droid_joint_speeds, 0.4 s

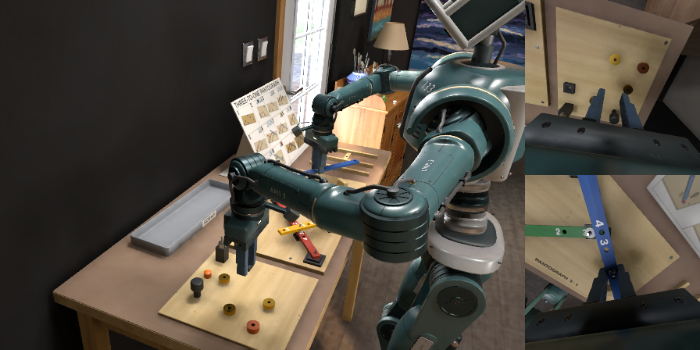R joints 76 47 -92 113 -104 83 13, 404 -180 76, 0 -1 -100, 81 -58 1, 19. L joints 56 79 -66 109 81 -83 29, 389 400 99, 0 0 -100, 1 100 0, 28. Torso joints 493. Base. Camera 102 1058 642, 33 -84 -43, -92 -39 4

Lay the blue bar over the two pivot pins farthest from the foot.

[-0.02, -0.23, -0.07, -0.02, -0.06, -0.03, 0.38, 1.00, 0.00, 0.00, 0.00, 0.00, 0.00, 0.00, 0.00, 0.75, -0.001, 0.000, 0.000, 0.000]
